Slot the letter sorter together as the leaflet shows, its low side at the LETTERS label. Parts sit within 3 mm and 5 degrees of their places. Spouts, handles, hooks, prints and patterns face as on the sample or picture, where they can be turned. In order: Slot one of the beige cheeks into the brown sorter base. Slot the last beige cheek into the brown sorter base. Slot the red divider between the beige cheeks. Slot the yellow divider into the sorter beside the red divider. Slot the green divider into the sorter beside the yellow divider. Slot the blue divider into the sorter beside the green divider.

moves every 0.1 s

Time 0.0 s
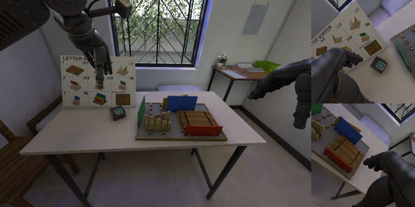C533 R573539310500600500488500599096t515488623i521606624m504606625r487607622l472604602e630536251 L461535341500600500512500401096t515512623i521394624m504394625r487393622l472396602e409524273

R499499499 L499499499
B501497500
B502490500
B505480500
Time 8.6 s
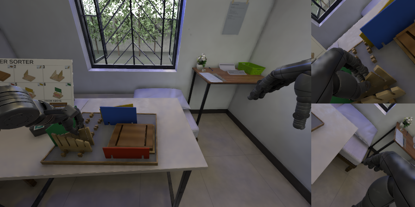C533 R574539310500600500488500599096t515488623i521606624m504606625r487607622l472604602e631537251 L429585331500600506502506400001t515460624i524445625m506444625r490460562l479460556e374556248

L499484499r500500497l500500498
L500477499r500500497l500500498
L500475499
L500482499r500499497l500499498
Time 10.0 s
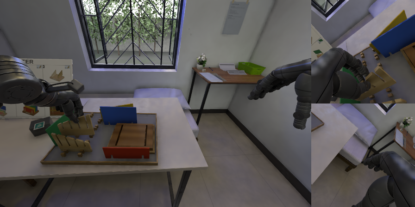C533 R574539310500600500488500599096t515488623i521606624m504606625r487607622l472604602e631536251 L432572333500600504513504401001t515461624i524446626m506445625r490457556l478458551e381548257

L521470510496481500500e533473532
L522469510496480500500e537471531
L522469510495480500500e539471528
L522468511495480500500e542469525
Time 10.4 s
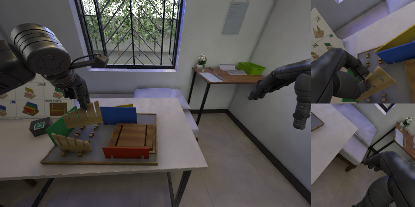C533 R574539310500600500488500599096t515488623i521606624m504606625r487607622l472604602e631537251 L441559337500600497541497409001t515461624i524446626m506445625r490457556l478458551e394537268

L521468511495480499500e542464519
L521468510496480499500e544461512
L521469510496480499500e546461507
L519474510497480498500e547467507
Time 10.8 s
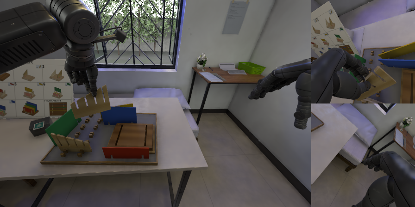C533 R574539310500600500488500599096t515488623i521606624m504606625r487607622l472604602e630536251 L449549341503600491561491421001t515461624i524446626m506445625r490457556l478458551e411522274

L517479509497480498500e546474506
L513490507497480497500e540483506
L510500505497480497500e533491505
L506513503497480497500e523499505
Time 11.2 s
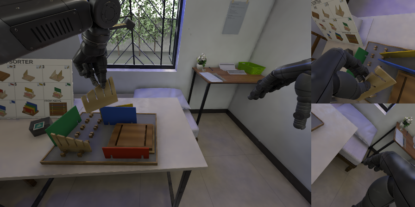C533 R574539310500600500488500599096t515488623i521606624m504606625r487607622l472604602e630536251 L456543345510599488581485444001t515461624i524446626m506445625r490457556l478458551e426515276

L503521501497481497500e515503505
L500531500497480496500e508507506
L498536499498480496500e501512507
L498538499498480496500e499516509
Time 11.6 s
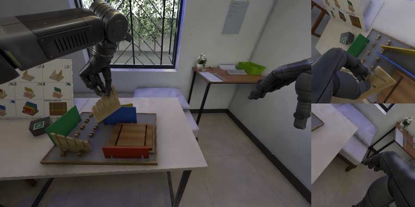C533 R574539310500600500488500599096t515488623i521606624m504606625r487607622l472604602e630536251 L457554345518598488592479468001t515461624i524446626m506445625r490457556l478458551e429517278

L498538498498480496500
L498536498498481496500
L498535498498482496500
L498528499498485496500
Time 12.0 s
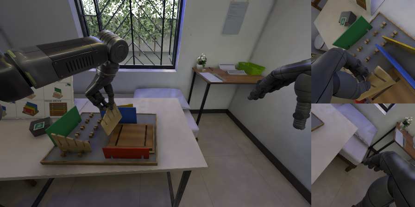C533 R574539310500600500488500599096t515488623i521606624m504606625r487607622l472604602e630537251 L457567346524596490596475490001t515461624i524446626m506445625r490457556l478458551e427525281

L499522498498488497500
L499516498499491498500
L499512498499493499500
L499507499499496499500
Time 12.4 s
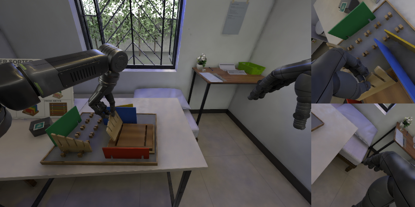C533 R574539310500600500488500599096t515488623i521606624m504606625r487607622l472604602e630537251 L457576345529595492595471507001t515461624i524446626m506445625r490457556l478458551e427529283

hold
hold
hold
L498500498
L498502498
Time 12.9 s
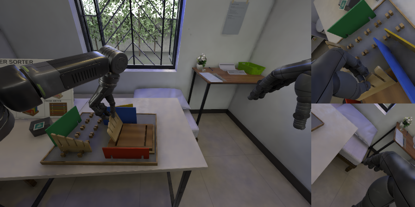C533 R574539310500600500488500599096t515488623i521606624m504606625r487607622l472604602e630537251 L457577346530595492595471508001t515461624i524446626m506445625r490457556l478458551e427530283

L498505498
L499506499
hold
L500501500500500501500
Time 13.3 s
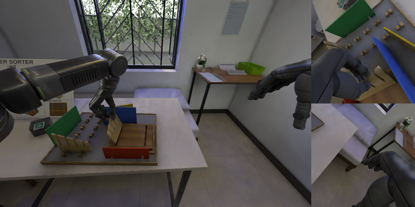C533 R574539310500600500488500599096t515488623i521606624m504606625r487607622l472604602e630536251 L457579345530595492595471508001t515461624i524446626m506445625r490457556l478458551e426531283

L500499501500500503500
L502498502500500506500
L506497502500501511500e525496503
L511497500500502515500
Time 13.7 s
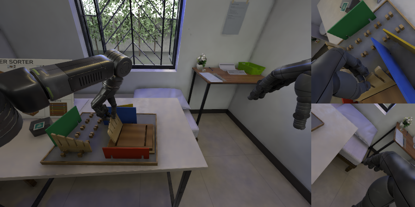C533 R574539310500600500488500599096t515488623i521606624m504606625r487607622l472604602e630536251 L457579346523597492597478508001t515461624i524446626m506444625r490457556l478458551e431530284

L513497499502502516500
L513498498503502516500
L513499497505501515500
L513501496506501514500
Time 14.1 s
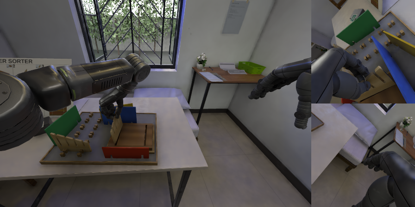C533 R574539310500600500488500599096t515488623i521606624m504606625r487607622l472604602e630536251 L462579346501600495600499505001t515461624i524446626m506445625r490457556l478458551e442529285

L509501495507501510500
L505502494506501506500
L501502493506500503500
L500502493505500501500
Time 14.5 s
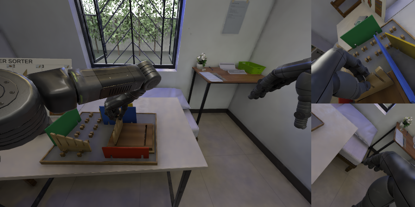C533 R573539310500600500488500599096t515488623i521606624m504606625r487607622l472604602e630536251 L464580345491600503599509505001t515461624i524446626m506445625r490457556l478458551e443528285

L499501494504500500500e496494498
L499501496e500494498
hold
hold
